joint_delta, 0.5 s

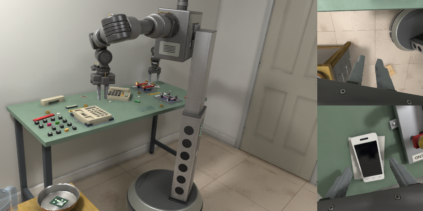R joints 61 63 -109 58 -44 11 127, 404 -649 54, 0 1 -100, 57 82 0, 76. L joints 95 85 -117 133 -73 -14 -84, 280 470 237, -1 0 -100, -65 -76 0, 23. Torso joints 917. Base. Camera -369 1586 692, 28 -89 -35, -94 -33 10

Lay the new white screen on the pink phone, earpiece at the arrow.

R489496502494508499505500 L500501500501500500500500 B500500500
